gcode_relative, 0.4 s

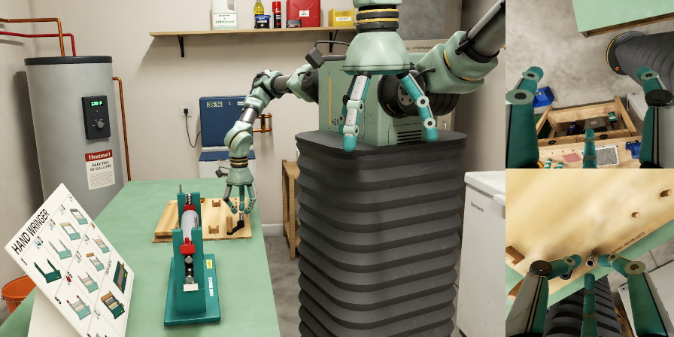R 231 -439 52, 0 0 -100, -100 -6 0, 29, tips 0 -23 147, 19 11 147, -19 11 147. L 317 411 427, 0 0 -100, 0 -100 0, 142, tips 0 82 147, 71 -41 147, -71 -41 147. Base. Camera 747 994 539, -36 -91 -22, -93 37 -3

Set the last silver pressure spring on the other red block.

T1 G91 G1 X0.1 Y-0.8 Z-5.6 A0.0 B0.0 C0.0 S15.8
T1 M100 (thumb) 0.0 6.6 0.0
T1 M100 (index) -5.4 -3.2 0.0
T1 M100 (middle) 4.8 -2.7 0.0
